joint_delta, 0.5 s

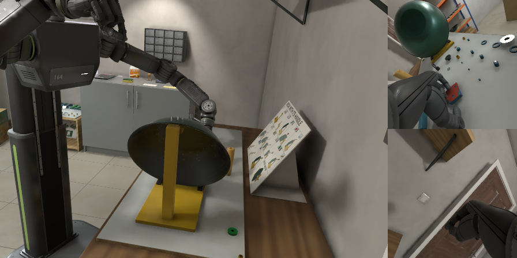R joints 68 54 -33 113 38 -73 39, 601 -280 510, 63 0 -77, 77 0 63, 0, tips 8 41 101, 18 41 105, 5 37 57, -8 35 51, -18 34 46. L joints 55 55 -81 64 124 -51 -86, 518 331 21, 1 -2 -100, -34 94 -2, 25, tips 13 -13 90, 13 -66 91, 5 -37 62, -8 -34 55, -18 -32 50. Torso joints 785. Base. Camera 1010 -741 538, -42 84 -33, 88 47 8

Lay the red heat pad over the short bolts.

R500499500499500500500500t501499500i499501500m500500500r500500500l500500500 L494510507495505490486501t500500501i499500501m500500499r500500500l500500499 B500500500
